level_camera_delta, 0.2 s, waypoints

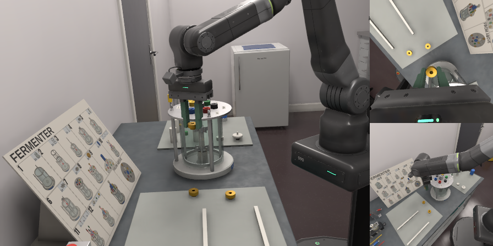R -2 306 886, -1 100 0, -87 0 49, 27. Base. Camera 512, -3 32 95, 100 8 0

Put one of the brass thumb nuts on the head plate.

R536455546500471499496 B500500500
